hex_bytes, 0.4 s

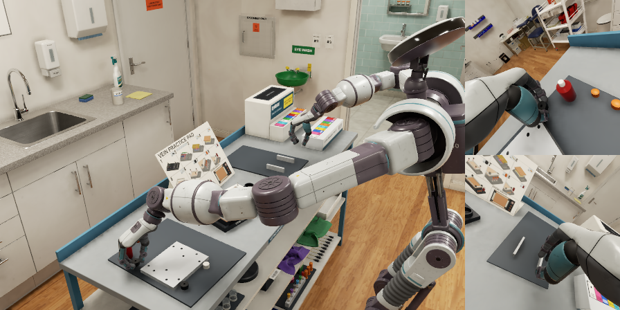R 313 859 1887, 0 100 -1, -83 0 56, 24, tips 21 35 153, 30 80 155, 6 80 154. L -371 980 1163, 0 100 0, 83 0 56, 18, tips 22 -40 153, 33 -78 154, 9 -78 155. Base. Camera 1023, -1 44 90, 100 3 0

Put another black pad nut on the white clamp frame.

800800800800800800CA680080080080080080080080080088F9B24D9800800800F9D8008298048027F38038067F37FF800800800
